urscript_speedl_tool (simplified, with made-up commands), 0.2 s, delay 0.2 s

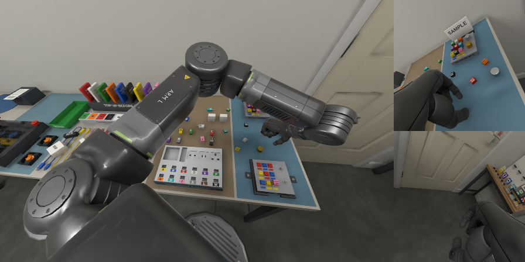R 551 378 -105, 0 100 0, 75 0 66, 10, tips 18 29 107, 18 65 108, 7 43 74, -10 40 66, -21 39 59. L 264 432 295, -1 100 -1, 22 -1 -98, 10, tips 15 -29 124, 15 -65 125, 7 -44 71, -10 -40 66, -21 -39 60. Base. Head 37 46. Camera 500, -5 77 63, 100 7 0

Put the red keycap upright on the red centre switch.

right: speedl(in_tool([0.000, 0.000, 0.000, 0.00, 0.00, 0.00]), a=5)
right: rq_move(227)
right: set_thumb([0.000, 0.000, 0.000])
right: set_index([0.000, 0.000, 0.000])
right: set_middle([0.000, 0.000, 0.000])
right: set_ring([0.000, 0.000, 0.000])
right: set_little([0.000, 0.000, 0.000])
left: speedl(in_tool([0.050, -0.084, 0.081, 0.00, 0.01, -0.22]), a=5)
left: rq_move(229)
left: set_thumb([0.000, 0.000, 0.000])
left: set_index([0.000, 0.000, 0.000])
left: set_middle([0.003, 0.000, 0.005])
left: set_ring([0.000, 0.000, 0.000])
left: set_little([0.000, 0.000, 0.000])
set_base([0.000, 0.000, 0.00])
set_head([0.00, 0.00])
